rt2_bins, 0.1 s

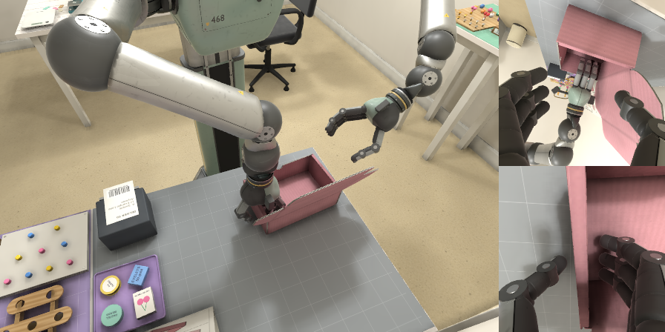R 506 -131 30, 0 -1 -100, 0 100 -1, 38, tips 0 -27 144, 23 29 147, 0 29 146, -23 28 146. L 482 132 146, -4 -84 -55, 97 9 -20, 80, tips 0 50 145, 23 -48 147, 0 -48 146, -23 -48 146. Base. Camera 846 -313 686, -58 27 -77, 45 89 -2

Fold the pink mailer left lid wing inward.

0 127 128 126 128 128 128 150 128 128 128 128 128 128 128 128 128 128 128 128 135 136 126 134 122 121 93 128 128 128 128 128 128 128 128 128 128 128 128 128 128 128
